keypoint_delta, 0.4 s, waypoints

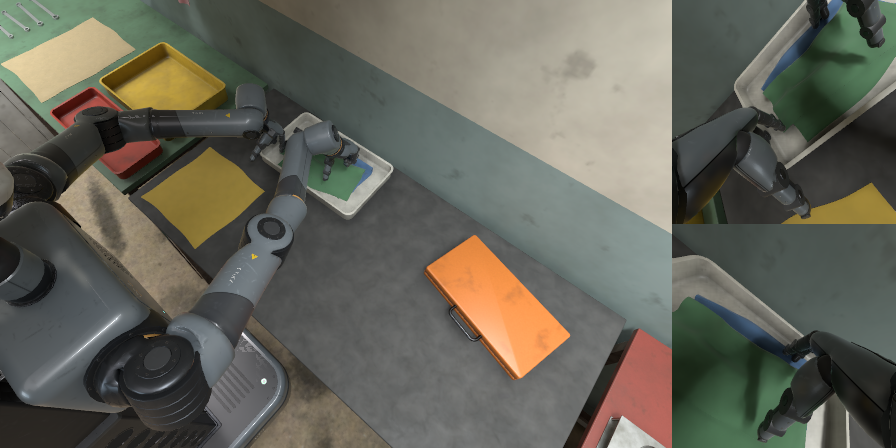R 10 941 716, -7 99 -11, 65 13 74, 96, tips 16 -13 122, 29 106 123, 6 107 125, -13 40 67. L -212 929 761, -34 90 -25, -57 -41 -71, 71, tips 17 13 122, 29 -105 123, 6 -44 75, -13 -40 67. Base. Camera 977, 0 88 48, 100 0 0

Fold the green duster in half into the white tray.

R500507500503501503497500497t500500500i500500500m500500500r500500500 L500500500498498497503502503t500500500i500500500m500500500r500499500 B500500500
